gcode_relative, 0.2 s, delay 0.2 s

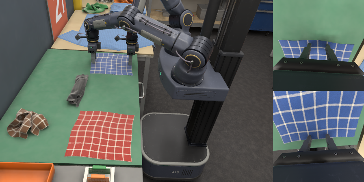R 341 -148 762, 0 0 -100, 0 -100 0, 45. L 565 -146 761, 0 0 -100, 0 -100 0, 45. Base. Camera 367 1029 1443, -6 -79 -61, -100 1 7

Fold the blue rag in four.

T1 G91 G1 X-0.2 Y0.3 Z-0.4
